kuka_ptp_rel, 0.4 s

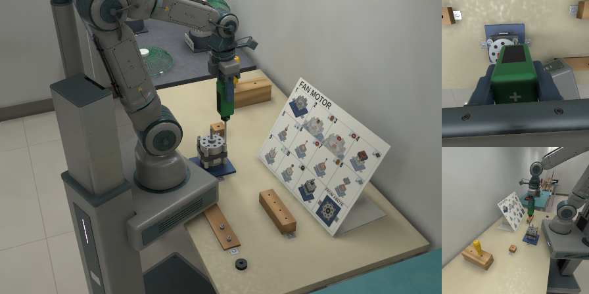R joints 19 -21 12 137 4 61 9, 301 -19 285, 4 -2 -100, -32 -95 0, 42. Torso joints 473. Base. Camera -666 -1029 1112, 55 59 -59, 73 -69 -1

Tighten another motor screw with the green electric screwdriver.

PTP_REL {A1 -0.07, A2 -0.99, A3 -0.31, A4 -1.57, A5 0.01, A6 2.51, A7 -0.12}
GRIP(31.9)
